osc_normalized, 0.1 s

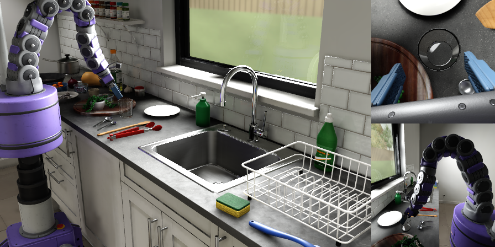R 501 45 1039, 47 -13 -87, -27 -96 0, 94. Base. Camera -222 -1995 1613, 46 83 -33, 87 -49 -2

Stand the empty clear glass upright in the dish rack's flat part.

[0.001, -0.012, -0.012, 0.000, 0.000, 0.000, -1.00, 0.000, 0.000, 0.000]
